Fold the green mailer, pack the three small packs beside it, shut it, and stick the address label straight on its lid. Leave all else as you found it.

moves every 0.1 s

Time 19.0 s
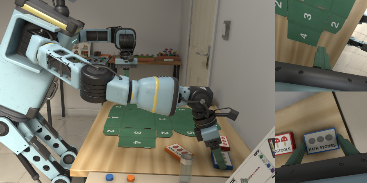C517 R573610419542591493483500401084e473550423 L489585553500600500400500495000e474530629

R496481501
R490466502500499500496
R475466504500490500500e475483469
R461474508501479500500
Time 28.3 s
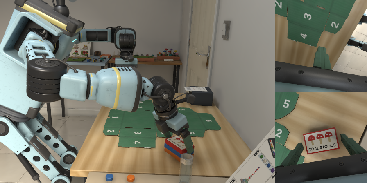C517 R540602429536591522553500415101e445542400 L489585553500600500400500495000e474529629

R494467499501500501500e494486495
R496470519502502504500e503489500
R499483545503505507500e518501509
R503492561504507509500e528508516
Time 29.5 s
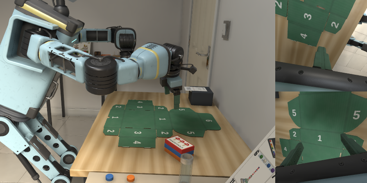C517 R541586495509595531523528407101e478545428 L489585553500600500400500495000e474529629

R503493566505508510500
R503493565505508509500
R503493563504508509500
R502495540503505505500
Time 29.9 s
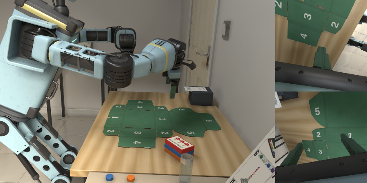C517 R542582524499593536506536407101e489545450 L489585553500600500400500495000e474529629

R500499514
R500501499500500500500
hold
hold
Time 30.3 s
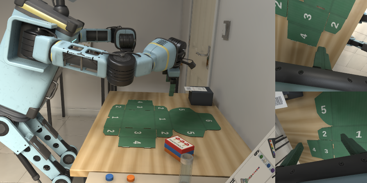C517 R542582528498593537504537407101e489545453 L489585553500600500400500495000e474529629

hold
B497497499
R500500499 B491490496
B484483493
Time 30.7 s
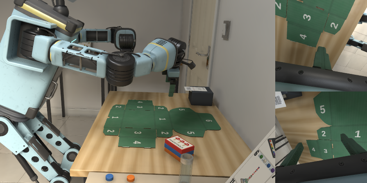C517 R541582526498593537504537407101e488545451 L488586551500600499400500495000e473529627

B478477490
B474472488
B472469487
B471468487
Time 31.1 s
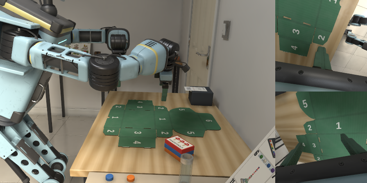C517 R531582507500593537501537407101e475545434 L479585534500600500400500499000e466529611

B471469487
B473472488
B477476490
B483481492
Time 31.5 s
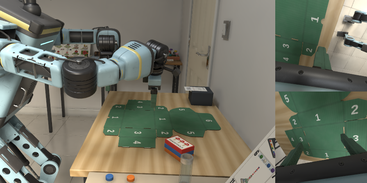C517 R519582488501593537498537407101e461545417 L468585517500600500400500503000e459529594

B489488495
hold
hold
hold
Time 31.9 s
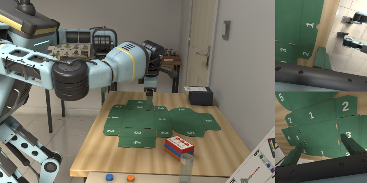C517 R517582483501593537497537407101e457545413 L465585513500600500400500504000e457529590

hold
hold
hold
hold
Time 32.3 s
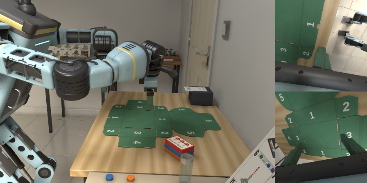C517 R517582483501593537497537407101e458545414 L466585513500600500400500503000e457529591

hold
R500508505501500500460 L500507499
R500516509501500500460 L500515497
R501520512501500500460 L500519497
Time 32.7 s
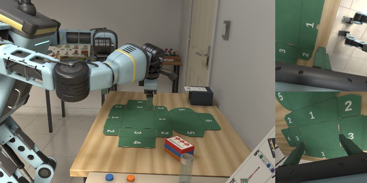C517 R517586485501593538497538408086e458547415 L466589513500600500400500504000e457531590

R502518512501500500460 L501518497500500501500
R500518512501500500460 L500517497
R500518511502500500460 L500517497
R501518511502500500460 L500517497
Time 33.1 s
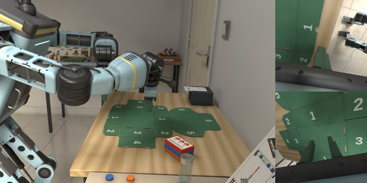C517 R517594491501592540497540408029e458551419 L466596512499600500400499504000e457536588

R501518511501500499471 L500518497
R501518511501500499500 L500518497
R500520511501500500500 L500518497500500501500
R500525509501500500500 L501523498
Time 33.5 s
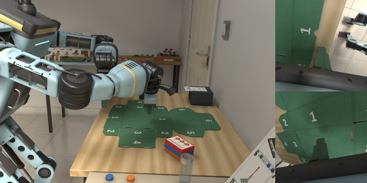C517 R518602495501591541497541409000e457555423 L466604510498600500400498504000e457541587

R501529507501500500500 L501526498e499511496
R501525504 L501522499e499509497
R500516501 L501513500e499506499
R499511500 L500506500e500503499
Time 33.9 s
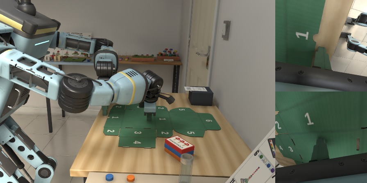C517 R518610497502590543497543410000e457559425 L466612510498600500400498503000e456544585

hold
L500505500
hold
L501505500
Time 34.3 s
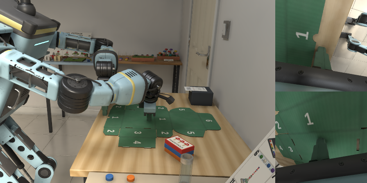C517 R518610497502590543497543410000e456560425 L466612510499600500400499503000e457544585

L504504499
L507502498500499501500
L510501498
L510501499
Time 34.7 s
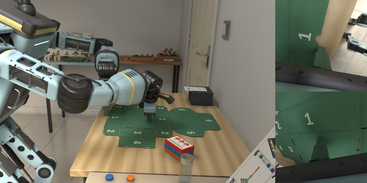C517 R518610497502590543497543410000e456560425 L468612509498600500400498503000e457544584

L507498500500500499500
L506494500500500498500
L506489500500499497500
L507485499499499496500
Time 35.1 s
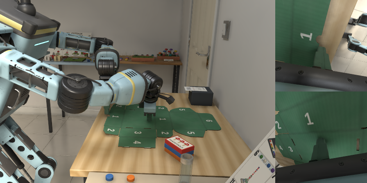C517 R518610497502590543497543410000e456560425 L469610509500600500400500502000e457543584

L511479499499500494500
L516474499500500493500
L525477500
L533484502499500497500
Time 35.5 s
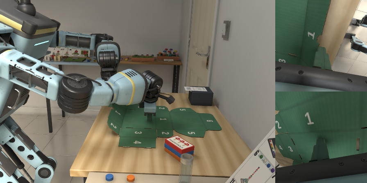C517 R518610497503590543497543410000e457559425 L474600509505600500400505503000e458538585

L543494509495500501500e498496508
L551506516491499505500e496505513
L548520518491499505500e496514510
R497510500 L540525515492500501500
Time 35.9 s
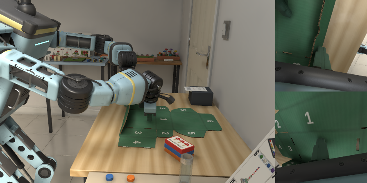C517 R518610497503590543497543410000e456559425 L493603513499599488400499503000e457539587

L525518510
hold
hold
hold
